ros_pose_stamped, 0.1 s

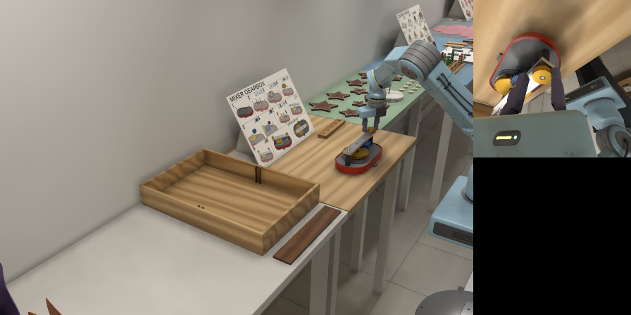R 502 -72 954, -1 0 -100, -56 -83 1, 38. Base. Camera -121 1568 1702, 56 -70 -46, -79 -61 -4
pose: {position: {x: 0.5021, y: -0.0721, z: 0.9538}, orientation: {x: 0.956, y: -0.292, z: -0.002, w: 0.002}}
gripper: {position: 0.0384}
base: {forward: 0.0000, left: 0.0000, turn_left: 0.000}

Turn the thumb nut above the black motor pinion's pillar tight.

pose: {position: {x: 0.5011, y: -0.0732, z: 0.9583}, orientation: {x: 0.956, y: -0.293, z: -0.002, w: 0.001}}
base: {forward: 0.0000, left: 0.0002, turn_left: 0.000}
